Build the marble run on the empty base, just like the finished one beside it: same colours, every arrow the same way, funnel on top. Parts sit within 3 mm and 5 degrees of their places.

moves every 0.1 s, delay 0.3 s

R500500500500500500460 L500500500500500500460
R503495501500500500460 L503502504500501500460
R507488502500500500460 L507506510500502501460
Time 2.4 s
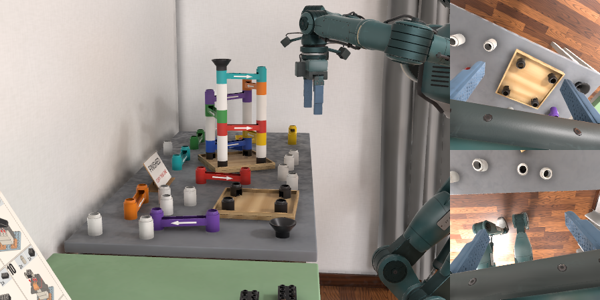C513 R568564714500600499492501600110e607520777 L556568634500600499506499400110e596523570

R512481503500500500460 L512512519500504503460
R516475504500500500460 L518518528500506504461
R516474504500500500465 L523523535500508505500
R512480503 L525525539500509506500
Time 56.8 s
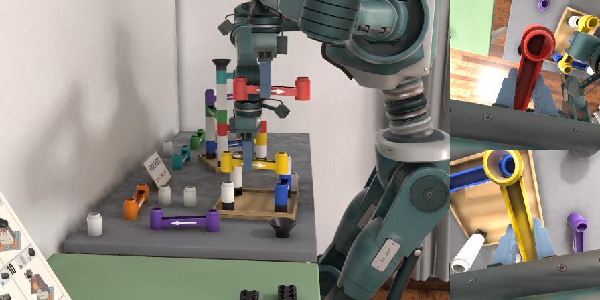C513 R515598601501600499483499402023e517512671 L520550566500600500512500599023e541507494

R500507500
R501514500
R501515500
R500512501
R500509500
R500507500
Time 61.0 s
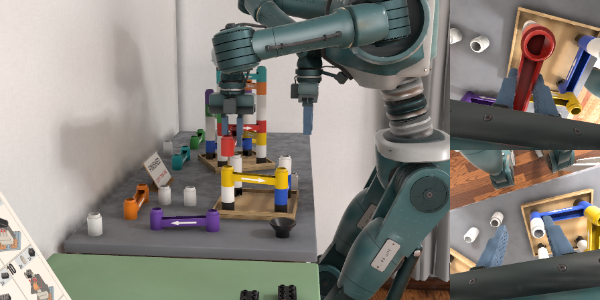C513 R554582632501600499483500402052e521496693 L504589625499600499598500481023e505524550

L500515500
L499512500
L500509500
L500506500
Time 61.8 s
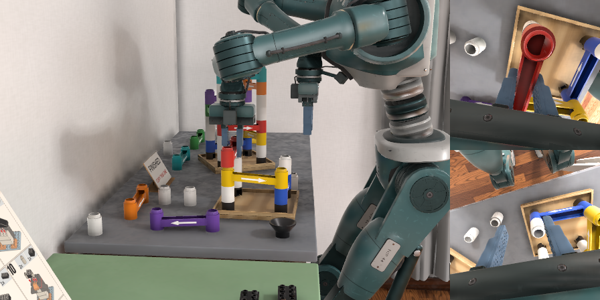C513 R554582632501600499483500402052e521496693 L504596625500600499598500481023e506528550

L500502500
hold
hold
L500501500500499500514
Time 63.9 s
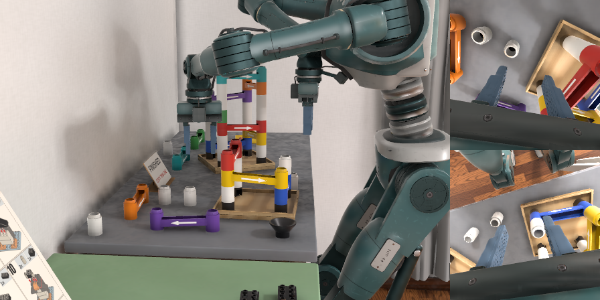C513 R554582632501600500483500402052e521496693 L482596627501600500600499500052e505528556

L499515500
L500507500
hold
hold
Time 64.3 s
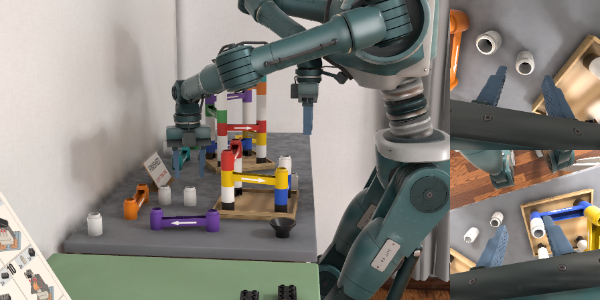C513 R554582632501600500483500402052e521496693 L477610628500600499599500511052e507535562

hold
L500509500
L500519500
L501526500
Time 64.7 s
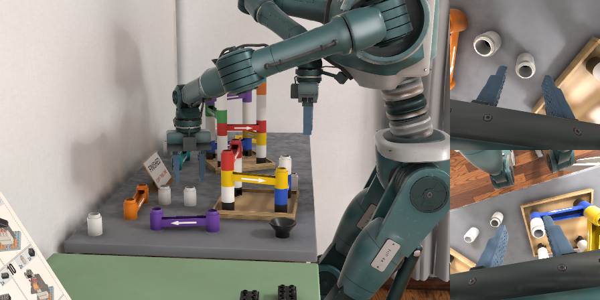C513 R554582632501600499483500402052e521496693 L477612628500600499599500511052e507536562

L501527501
L501522500
L500514500
L500507500
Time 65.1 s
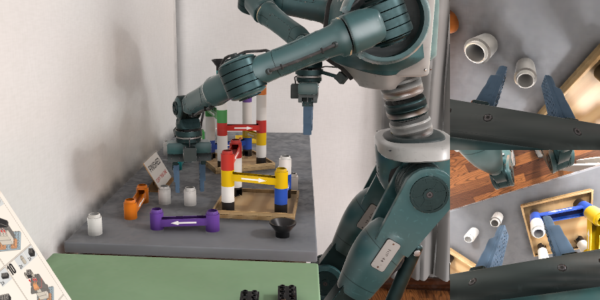C513 R554582632501600499483500402052e521496693 L477619628500600500599500512052e509539564

hold
hold
L500499500501499500460
L500499500501499500460
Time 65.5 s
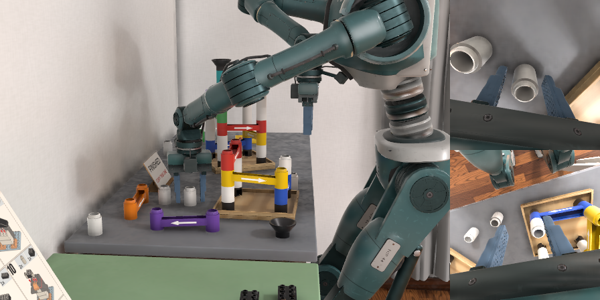C513 R554582632501600499483500402052e521496693 L477626628500600500599500511052e510543566

L500500500500500500460
L500500500500500500460
hold
hold
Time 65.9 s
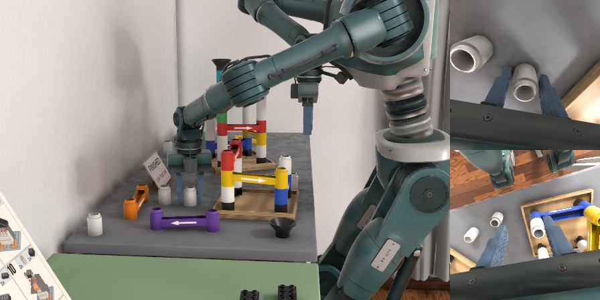C513 R554582632501600499483500402052e521496693 L477626628500600500599500512040e510543565

R500501501500499499500 L500499501
R499506506500498497500 L502492501
R497512513499496495500 L505482501
R495521523499493492500e508511529 L512471501
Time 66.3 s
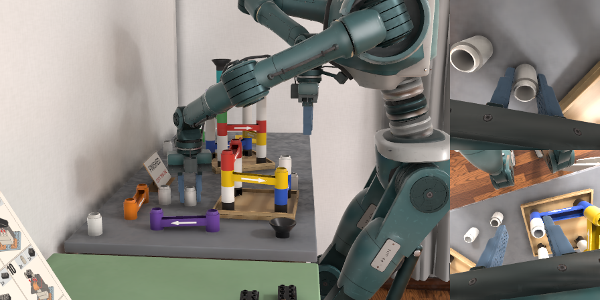C513 R554582632501600499483500401052e521496693 L477626628500600500599500512031e510543565

R493530531499490490500e511514536 L519463502
R493535536499489489500e513516537 L521461502
R492537537499490489500e516525535 L519466501
R493536533500490488500e516532532 L514474501
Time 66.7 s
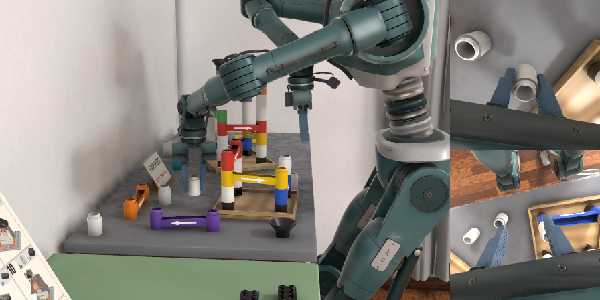C513 R552589640510599499491500400052e523499701 L481616629499600501599501512031e509539562

R495533528501490489500e515536524 L510482501
R497526519501491491500e511533513 L505490500
R499520510501493494500e507526507
R500511504e504515503
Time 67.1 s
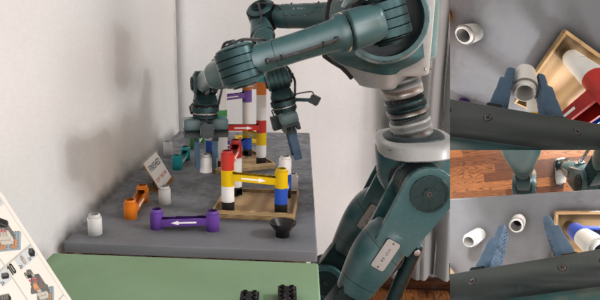C513 R549605654527596500506499400052e529509716 L488603629499600500599500512031e506532557

R499503501500499499500
hold
hold
R500509500
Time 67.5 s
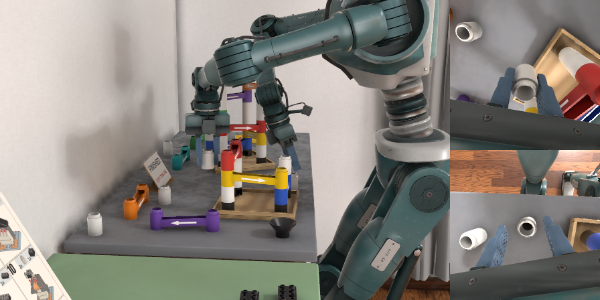C513 R548612658534594504514499401052e533521720 L489602629500600500599500512031e506531556

R500520500
R501526500
R500526500e502520496
R500521500e505520499
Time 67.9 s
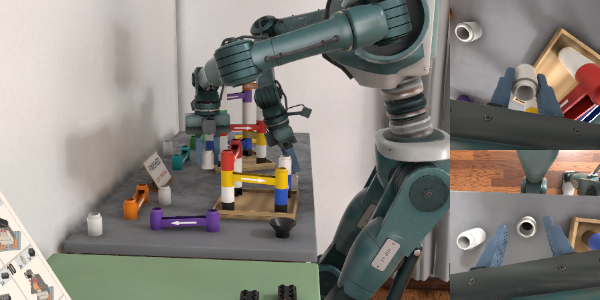C513 R548614658535594504514499401052e533522720 L489602629500600500599500512031e506531556

R499514500e505515500
R499507500e503508500
R500502500
hold
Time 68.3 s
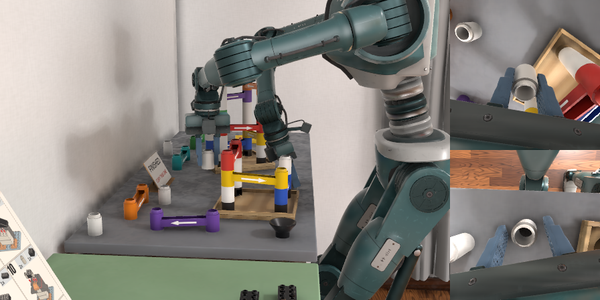C513 R548624658535594504514499401052e534530718 L489602629500600500599500512031e506531556

R500500500500500500460
R500500500500500500460
R500500500500500500460
R500500500500500500460
R500500500500500500467
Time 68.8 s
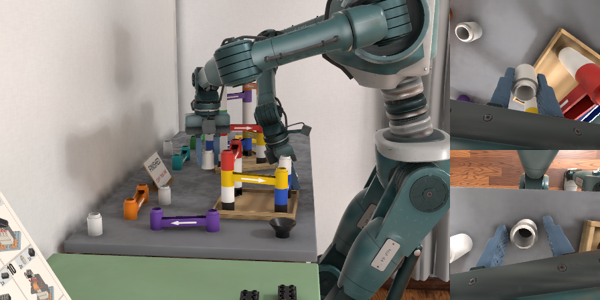C513 R548625658535594504514499401051e534532719 L489602629500600500599500512031e506531556

hold
R500498500 L500499500
R500492500 L500492500
R500484499 L501483498
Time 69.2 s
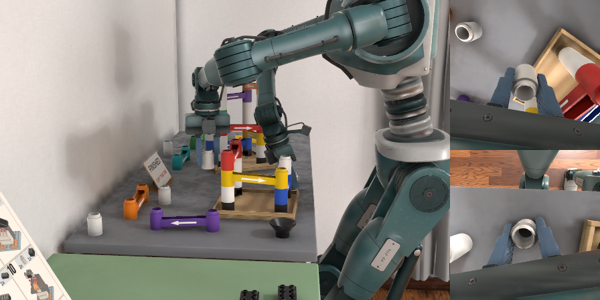C513 R548625658535594504514499401031e534532719 L489602629500600500599500512031e506531556

R499473498500498500500 L505474492
R499464496500496500500 L509467486
R498457492500495500500 L514465477
R496454487500494500500e490474492 L518468470
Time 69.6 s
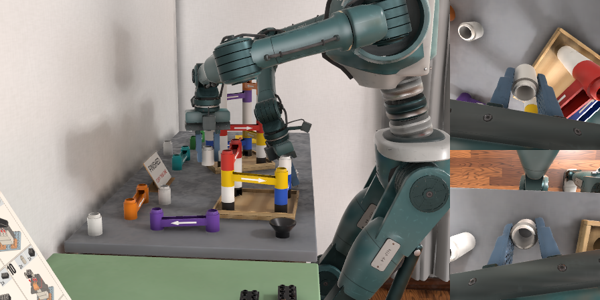C513 R548622658535594503514499401031e534530719 L489598629500600500599500512031e506530555

R494456479500493500500 L521472466
R492460472501493500500 L523476463
R491467467501493499500 L521483466499500499500
R490472464500493499500 L518490471
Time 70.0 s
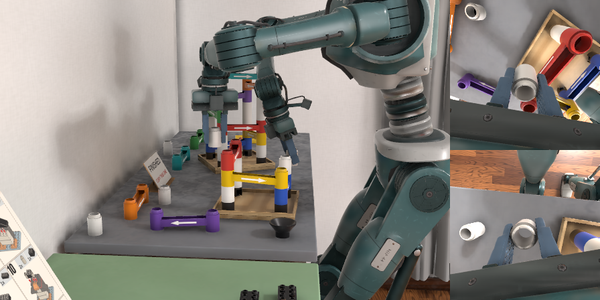C513 R547604655534594506521498402031e532520720 L494584619499600501599501512031e506523544

R490479465499493500500 L513499479
R491487470500494500500 L508506487
R494497478500495500500 L504506495
R496505486500497500500 L501503499
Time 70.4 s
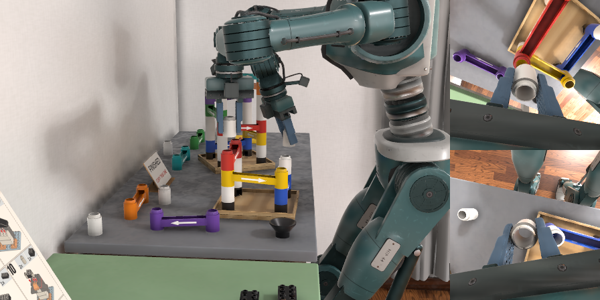C513 R543589641533594510531499405031e524513707 L503576605500600500599500512031e510519529

R498506494499498500500
L500500500
hold
hold
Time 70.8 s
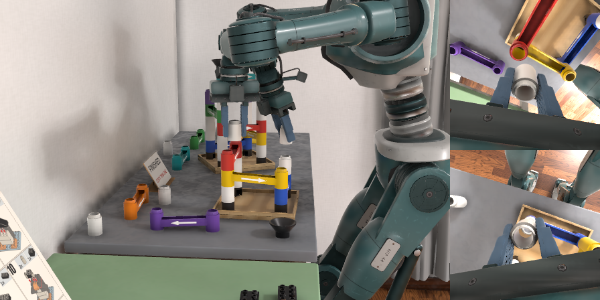C513 R541587631532594513538499408031e520513697 L505578601500600500599500512031e512519526

R500507500
R500514500
R500516500
R500513500
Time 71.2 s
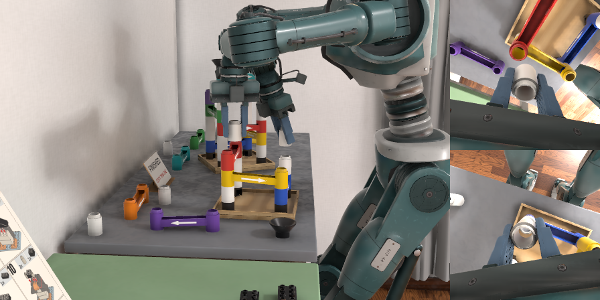C513 R540587631532594512539498408031e520514696 L505578601500600500599500512031e512519526

R500509500
R500506500
R500505500
R500505500
